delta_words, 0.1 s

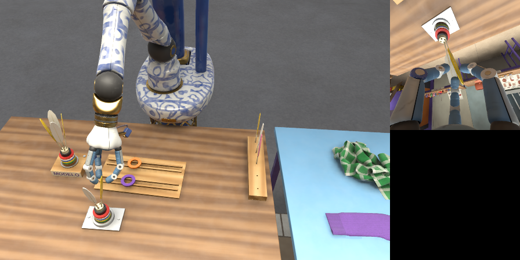R -255 678 522, -14 85 -50, 51 -37 -77, 24, tips 0 -20 146, 17 10 146, -18 10 146. Base. Camera 885, 0 69 72, 100 -1 0

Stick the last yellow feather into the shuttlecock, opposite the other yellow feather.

R right 5 up 21 away 2 open 1t500500500i500500500m500500500 B500500500
